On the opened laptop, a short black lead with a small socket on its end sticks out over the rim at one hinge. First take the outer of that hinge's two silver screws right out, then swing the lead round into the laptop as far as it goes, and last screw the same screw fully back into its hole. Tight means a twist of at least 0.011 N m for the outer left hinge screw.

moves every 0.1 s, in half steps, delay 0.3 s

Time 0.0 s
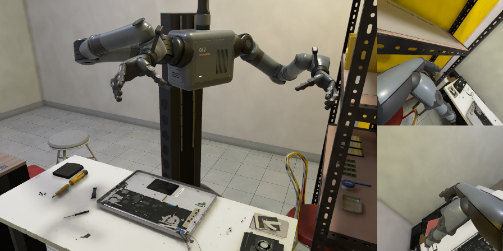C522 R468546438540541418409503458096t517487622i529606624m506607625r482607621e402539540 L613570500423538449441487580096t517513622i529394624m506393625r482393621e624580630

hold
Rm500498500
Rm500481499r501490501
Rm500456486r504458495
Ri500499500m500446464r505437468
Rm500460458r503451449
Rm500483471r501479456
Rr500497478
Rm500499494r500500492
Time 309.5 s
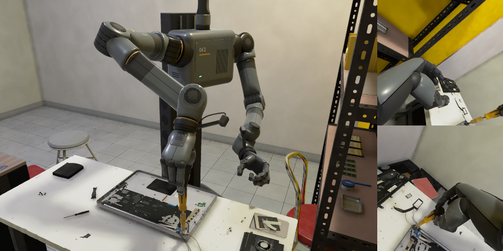C522 R493599400498600494459494409006t517531622i525562624m506545563r486543556e441522484 L548623448443504418418491557040t516482623i526425624m506425624r487460567e583606584

R503504501501562502500
R503504501501576502500
R503502503501582502500
R503504503501582502500
R505504502501582502500e582522473
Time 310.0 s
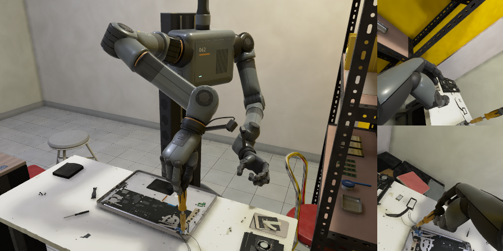C522 R493599400497600495435494424006t517531622i525562624m506545563r486543556e448522480 L548623448443504418418491557040t516482623i526425624m506425624r487460567e583606584

R505502502501580502500
R505502502501568502500
R503504503501552502500
R501502502501530502500
hold
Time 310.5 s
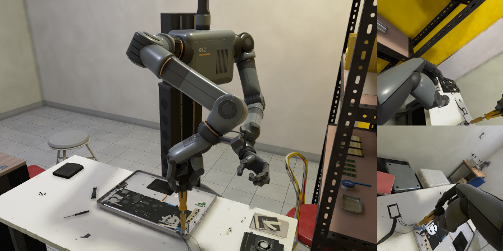C522 R495599401495600499400495497006t517531622i525562624m506545563r486543556e468528472 L548623448443504418418491556040t516482623i526425624m506425624r487460567e583606584

hold
hold
R502496499
R502490499500494500500
R499490498500472500500
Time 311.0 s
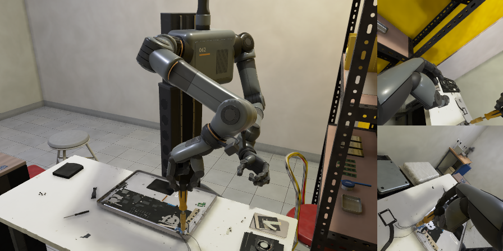C522 R495600402494600501401494515006t517531622i525562624m506545563r486543556e475531471 L548623448443504418418491557040t516482623i526425624m506425624r487460567e583606584

R496492499500448500500e448470510
R494494500499422498500e424460519
R494496500499404498500
R496498499501398497500
R497500499501396497500
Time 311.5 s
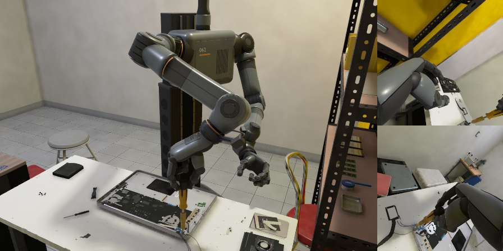C522 R495598401494600500400494495006t517530622i525562624m506545563r486543556e469528472 L548623448443504418418491557040t516482623i526425624m506425624r487460567e583606584

R499500496499396498500
R499498496499396498500
R499498496501394497500
R498498494501396497500
R498498494499412498500
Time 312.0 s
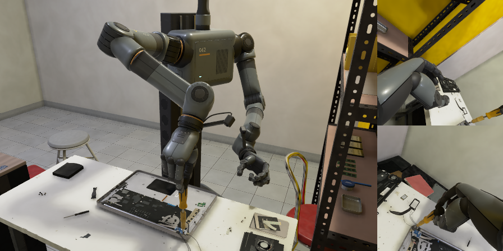C522 R494598400497600495455494411006t517530622i525562624m506545563r486543556e444522482 L548623448443504418418491557040t516482623i526425624m506425624r487460567e583606584

R498496494499426498500
R499498496499434498500
R498496494499442498500
R498498494500448500500e513490493
R501498497500450500500
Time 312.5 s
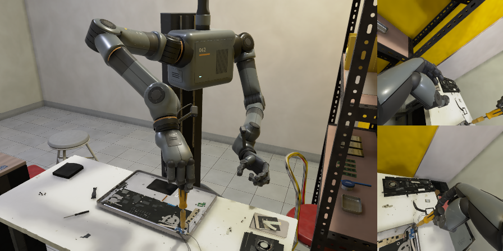C522 R493598399502600495537495407006t517530622i525562624m506545563r486543556e433520491 L548623448443504418418491557040t516482623i526425624m506425624r487460567e583606584

R502498499500448500500
R503502501500444500500
R503500501502440499500
R504498501502438499500
R505498502502444499500
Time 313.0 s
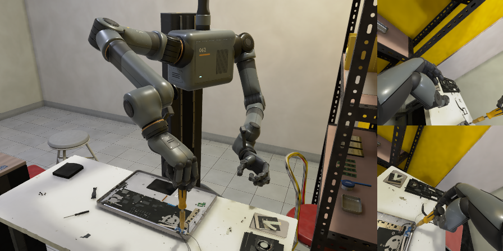C522 R494597398504600496577494436006t517530622i525562624m506545563r486543556e435519489 L548623448443504418418491557040t516482623i526425624m506425624r487460567e583606584

R506500504500456500500
R503500503500474500500
hold
hold
hold
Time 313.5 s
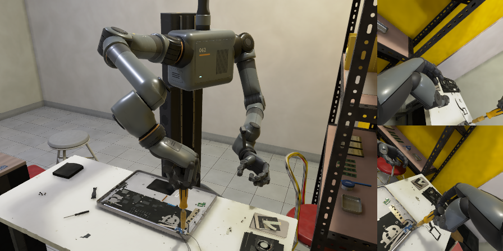C522 R495597399506600499598494480006t517530622i525562624m506545563r486543556e444525482 L548623448443504418418491557040t516482623i526425624m506425624r487460567e583606584

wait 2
R502500499
R502502499
R503504501
R501504502
R500504500
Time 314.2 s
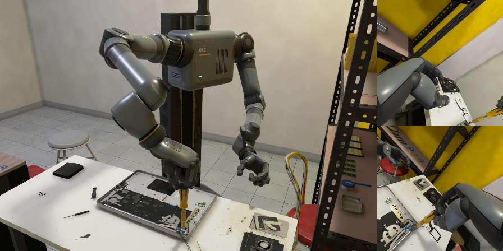C522 R495597398506600499598494481006t517530622i525562624m506545563r486543556e445526481 L548623448443504418418491557040t516482623i526425624m506425624r487460567e583606584

R500502500
hold
hold
hold
R500500500
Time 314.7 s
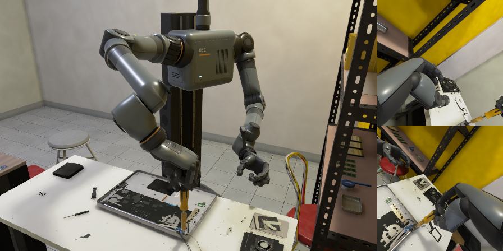C522 R495598399506600499598494481006t517530622i525562624m506545563r486543556e445526481 L548623448443504418418491557040t516482623i526425624m506425624r487460567e583606584

R500502500
R500504500
R500504500
hold
R501502502
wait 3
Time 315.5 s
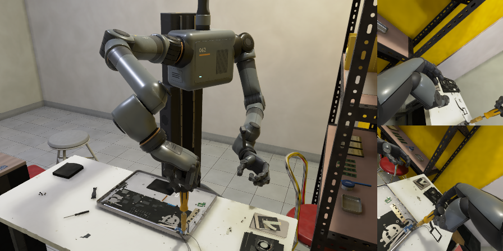C522 R495599398506600499598494481006t517531622i525562624m506545563r486543556e445527480 L548623448443504418418491557040t516482623i526425624m506425624r487460567e583606584

R499502498500512500500
R497502499500526500500
R496504499500536500500
R496504499500542500500
R497504499498542501500
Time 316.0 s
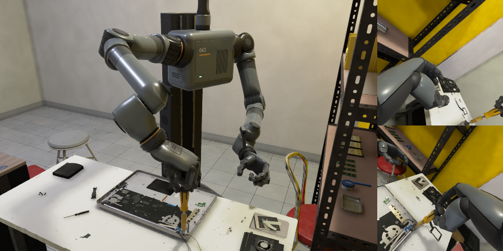C522 R495599398506600499597494475006t517531622i525562624m506545563r486543556e445526481 L548623448443504418418491557040t516482623i526425624m506425624r487460567e583606584

R498504501498542501500
R498504501500540500500
R498504501500540500500
R498504501500544500500
R499504503500548500500
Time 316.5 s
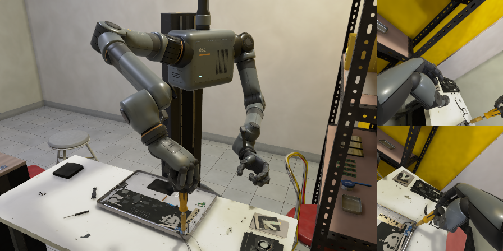C522 R494599398505600497580494441006t517531622i525562624m506545563r486543556e438522486 L548623448443504418418491557040t516482623i526425624m506425624r487460567e583606584

R499504504500550500500
R501504504500550500500
R499504504500558500500
R499504504498570501500
R499504503498580501500
